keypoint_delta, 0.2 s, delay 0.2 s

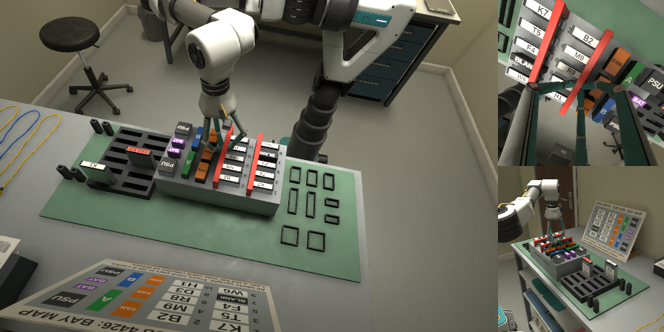R -17 578 439, 8 100 -2, -98 8 19, 6, tips 0 -17 198, 5 3 197, -5 3 196. Base. Camera 1538, 8 83 55, 100 -10 0

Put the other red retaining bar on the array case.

R501504500504499500495500502t500499500i501501500m499501500 B500500500
